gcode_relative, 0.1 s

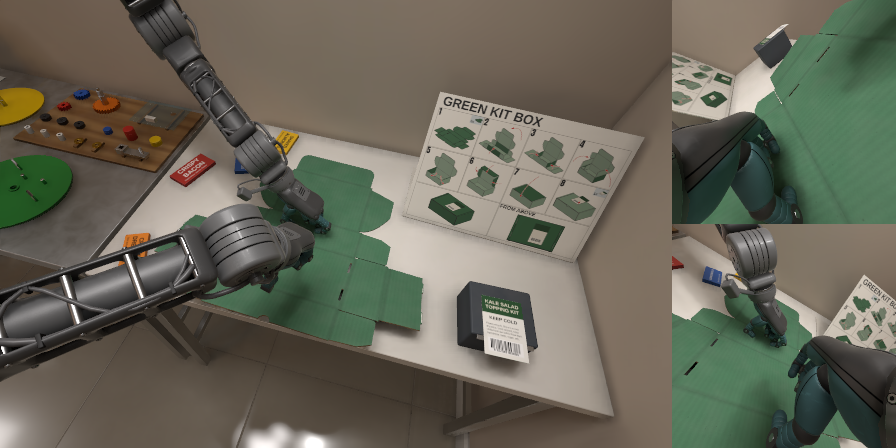R 492 -48 936, -2 -8 -100, 25 97 -8, 30, tips 16 16 107, 16 78 108, 6 43 74, -10 40 66. L 470 139 800, 0 0 -100, -100 3 0, 30, tips 16 -15 107, 16 -78 108, 6 -43 74, -10 -40 66. Base. Camera 617 -319 1455, -10 60 -79, 97 24 7

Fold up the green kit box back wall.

T1 G91 G1 X7.0 Y2.4 Z-19.3 A-1.7 B0.6 C0.0 S29.9
T2 G91 G1 X0.0 Y0.0 Z0.0 A0.0 B0.0 C0.0 S31.3
T2 M100 (thumb) -0.3 1.2 0.1
